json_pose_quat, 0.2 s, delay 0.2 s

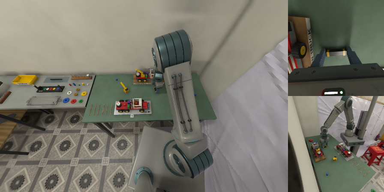R 496 221 16, 0 0 -100, -89 -46 0, 57. Base. Camera -9 187 674, 52 14 -84, 28 -96 1
{"arm": {"position": [0.496, 0.221, 0.016], "rotation": [0.000, 0.855, -0.518, 0.001], "gripper": 0.057}, "base": [0.000, 0.000, 0.000]}

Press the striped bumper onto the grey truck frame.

{"arm": {"position": [0.456, 0.225, 0.069], "rotation": [-0.003, 0.842, -0.539, 0.000], "gripper": 0.047}}
